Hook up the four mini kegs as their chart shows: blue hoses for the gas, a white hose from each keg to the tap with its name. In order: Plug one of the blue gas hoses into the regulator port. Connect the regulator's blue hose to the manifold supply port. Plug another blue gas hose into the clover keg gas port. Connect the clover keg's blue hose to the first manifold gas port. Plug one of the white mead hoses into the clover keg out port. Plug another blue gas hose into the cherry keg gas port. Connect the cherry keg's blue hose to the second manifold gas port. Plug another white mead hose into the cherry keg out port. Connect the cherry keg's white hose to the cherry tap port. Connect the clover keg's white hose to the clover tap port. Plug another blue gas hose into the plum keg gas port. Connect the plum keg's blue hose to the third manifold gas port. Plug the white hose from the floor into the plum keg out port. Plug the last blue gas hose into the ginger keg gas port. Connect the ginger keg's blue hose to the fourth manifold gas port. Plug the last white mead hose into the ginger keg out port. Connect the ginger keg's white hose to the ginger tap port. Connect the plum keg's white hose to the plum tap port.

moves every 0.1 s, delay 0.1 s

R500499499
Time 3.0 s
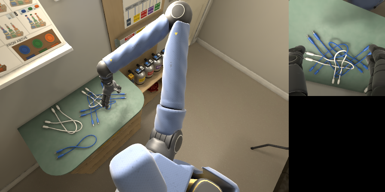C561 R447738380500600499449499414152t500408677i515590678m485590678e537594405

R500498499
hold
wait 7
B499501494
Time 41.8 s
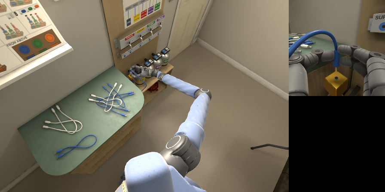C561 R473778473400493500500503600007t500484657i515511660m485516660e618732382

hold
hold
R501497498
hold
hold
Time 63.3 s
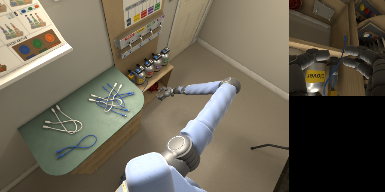C561 R548841448430568521470498405030t500473659i515525660m485526660e642688376

hold
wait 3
R492505501501497502500
R483515503501493505500e480524515
R470528504501488508500
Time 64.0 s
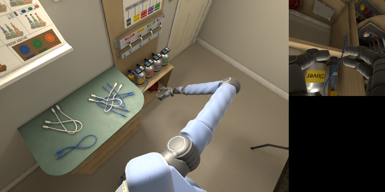C561 R546843448428567519473498404030t500473659i515525660m485526660e639692379

R461535507501485511500
R458539505501484511500
R460536506501485511500
R461533505502485510500e451571507
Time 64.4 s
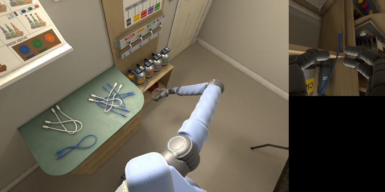C561 R530858450417556502494496400030t500473659i515525660m485526660e621715387

R465531504502487509500e455571498
R470528503501489508500e456568493
R472526504501490508500e452566490
R473524504501490507500e447562490
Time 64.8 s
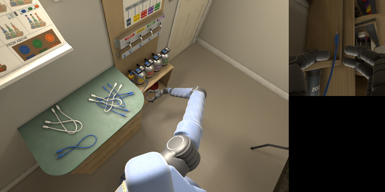C561 R516870452411544486514498401030t500473659i515525660m485526660e602742385

R476520503501492506500e443555490
R483512502501495504500e454539492
hold
R498498500
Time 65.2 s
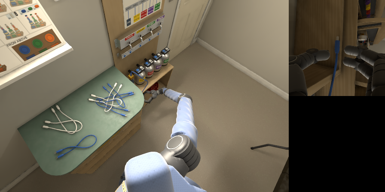C561 R508878452410537477525500403030t500473659i515525660m485526660e587756382

hold
R500498499500500500500
hold
R499498499m500499500
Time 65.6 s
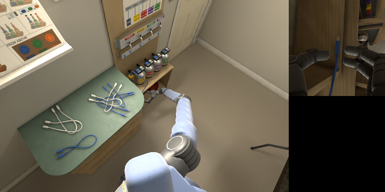C561 R508878452410537477525500403030t500473659i515525660m485526660e587756382

R495498498t500502499i500498499m500498499
R491499497t500501500i500499500m500499500
R485502495t500503499i500498499m500498499
R482503494t500500501i500500501m500500501
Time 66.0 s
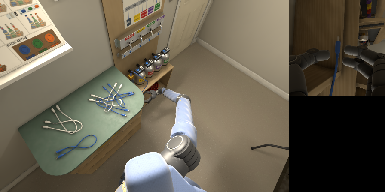C561 R506879452410537477525500403028t500474658i515524659m485524660e586756382

R479504493m500501500
R481503493m500501500
R484502494
R490500497
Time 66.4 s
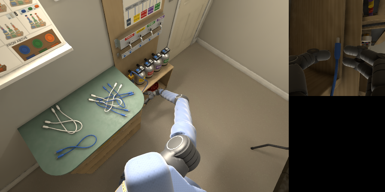C561 R498881449410537477525500403028t500474659i515525660m485525660e583758382

R495499498
Rt500506499i500495499m500495500
hold
Rt500505500i500495500m500495500
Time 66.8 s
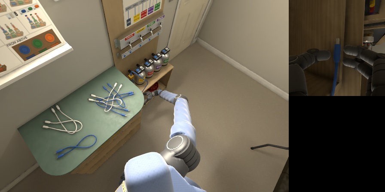C561 R496882449410537477525500403026t500475659i515524660m485524660e582758382

Rt500503500i500495500m500495500
Ri500495500m500495500
Rt500503500i500495500m500495500
Rt500503500i500495500m500495500
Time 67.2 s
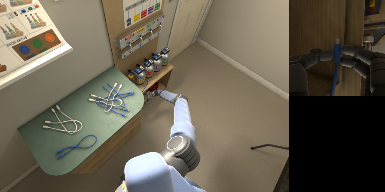C561 R496882449410537477525500403013t500481659i515516660m485517660e582758383

Rt500504500i500495500m500495500
Rt500499500i500499500m500499500
Rt500506496i500495497m500495497
Rt500513491i500490493m500490494
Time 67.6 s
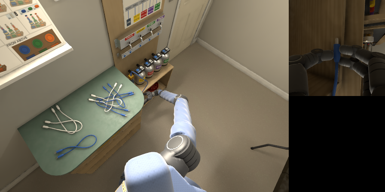C561 R496882449410537477525500403010t500482660i515514661m485514661e582758383

Rt500517489i500486492m500487492
Rt500515491
Rt500514492m500488494
Rt500511495i500489495m500491496
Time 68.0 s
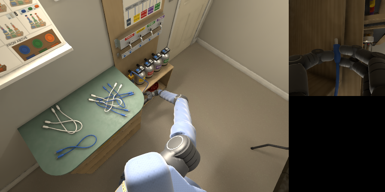C561 R496882449410537477525500403007t500484657i515514660m485512659e582758383

hold
hold
Rt500512494m500490495
hold
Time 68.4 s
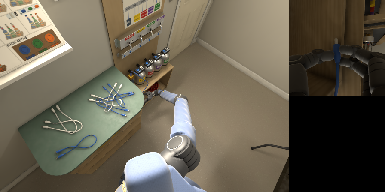C561 R496882449410537477525500403007t500484658i515514661m485513660e582758383

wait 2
R503495497
R508491494
R516486491
R521481488501499500500
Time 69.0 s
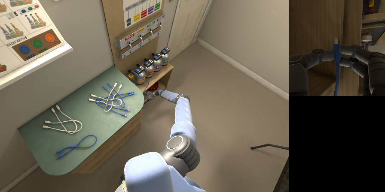C561 R499879447410537477525500403007t500484658i515514661m485513660e588754383

R528472487503500500500t500513493i500488493m500489494
R532463488506502501500
R536454491509503501500t500514492i500486492m500488493
R537448493511504501500t500517490i500484491m500486492e551449497
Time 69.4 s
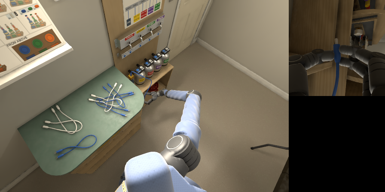C561 R510868443410538481523506403007t500484658i515514661m485513660e604742384

R538442494513504502500
R539440495514504502500
R538439499515503503500
R535439504516501504500
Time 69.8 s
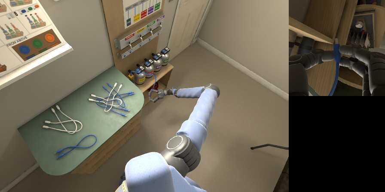C561 R528843442408539496515527405006t500484658i515514661m485512660e630711381

R529440514518497506500
R524441525519494507500
R519442534520491509500
R516441541521489510500
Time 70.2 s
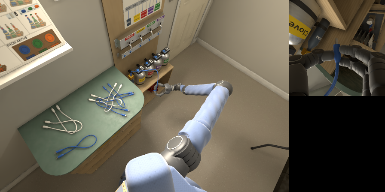C561 R538818452405531500517553417006t500484658i515514661m485512660e638699379

R514441542522488511500
R513440543523489511500
R507443538522490511500
R497446532521491511500
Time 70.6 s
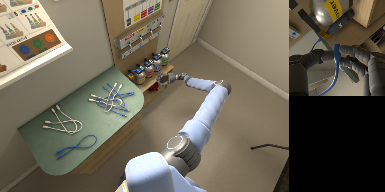C561 R544795469402518492519578440006t500484658i515514661m485512660e635703380

R479452521520492511500e475531512
R463457512520493510500e477520513
R447460504518494509500e484508510
R439463498517494509500e491503507
